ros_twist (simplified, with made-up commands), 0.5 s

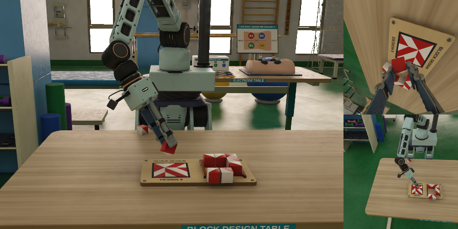R 605 -43 106, 21 52 -83, -81 -38 -44, 31. Base. Camera 1600 -66 446, -97 3 -26, 3 100 1

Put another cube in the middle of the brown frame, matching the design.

twist: {linear: {x: 0.019, y: 0.208, z: -0.021}, angular: {x: 0.65, y: 0.77, z: -0.41}}
gripper: {position: 0.020}
cmd_vel: {linear: {x: 0.000, y: 0.000}, angular: {z: 0.000}}
